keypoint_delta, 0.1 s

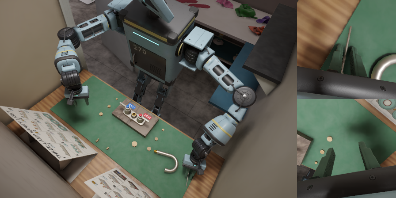R -311 859 564, 0 100 0, -98 0 -18, 50. L 292 1029 234, -13 90 -42, -96 0 29, 16. Base. Camera 1058, 6 81 58, 100 -7 0

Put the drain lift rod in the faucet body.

R500500500 L500503500
